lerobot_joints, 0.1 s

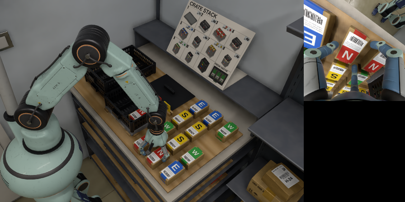R joints 40 33 114 7 30 -136, 338 -292 64, 0 0 -100, -1 100 0, 87, tips 0 -51 147, 45 26 147, -44 26 147. Torso joints 312. Base. Camera -105 -831 1091, 43 55 -71, 79 -62 0
{"j1.pos": 40.1, "j2.pos": 32.7, "j3.pos": 114.2, "j4.pos": 7.0, "j5.pos": 29.6, "j6.pos": -136.5, "grip.pos": 61, "thumb_x.pos": 0.0, "thumb_y.pos": -51.4, "thumb_z.pos": 146.9, "index_x.pos": 44.7, "index_y.pos": 25.7, "index_z.pos": 146.8, "middle_x.pos": -44.2, "middle_y.pos": 25.9, "middle_z.pos": 146.7, "t1.pos": 311.8, "forward.pos": 0.0, "left.pos": 0.0, "turn_left.pos": 0.0}

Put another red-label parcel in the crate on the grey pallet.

{"j1.pos": 40.1, "j2.pos": 34.1, "j3.pos": 114.3, "j4.pos": 7.3, "j5.pos": 28.0, "j6.pos": -136.8, "grip.pos": 62, "thumb_x.pos": 0.0, "thumb_y.pos": -51.8, "thumb_z.pos": 146.9, "index_x.pos": 45.4, "index_y.pos": 25.9, "index_z.pos": 146.8, "middle_x.pos": -44.7, "middle_y.pos": 26.4, "middle_z.pos": 146.7, "t1.pos": 311.8, "forward.pos": -0.2, "left.pos": -0.1, "turn_left.pos": 0.0}
